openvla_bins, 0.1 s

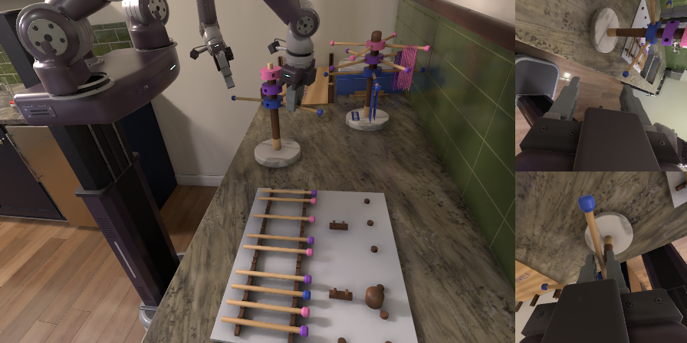R 102 -189 812, 0 68 74, -60 59 -54, 19. L -102 -329 1030, 35 91 -24, -6 -23 -97, 66. Base. Camera 508, -11 -82 -57

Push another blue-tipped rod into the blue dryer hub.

128 128 128 128 128 128 67 128 128 128 128 128 128 179 128 128 128
